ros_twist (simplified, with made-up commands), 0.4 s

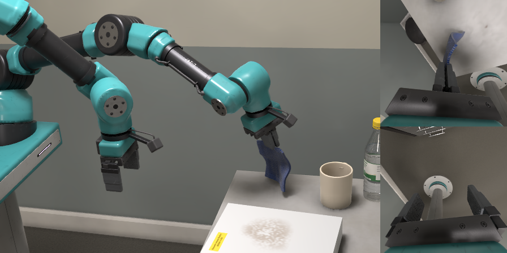R 572 -210 925, 0 0 -100, 0 -100 0, 94. L 865 78 884, 22 19 -96, -64 -71 -29, 3. Camera 1155 -1371 1643, -30 85 -43, 95 29 -8

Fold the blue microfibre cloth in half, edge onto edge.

right_twist: {linear: {x: 0.000, y: 0.000, z: 0.000}, angular: {x: 0.00, y: 0.00, z: 0.00}}
right_gripper: {position: 0.094}
left_twist: {linear: {x: 0.046, y: 0.041, z: -0.003}, angular: {x: 0.04, y: -0.08, z: 0.16}}
left_gripper: {position: 0.003}
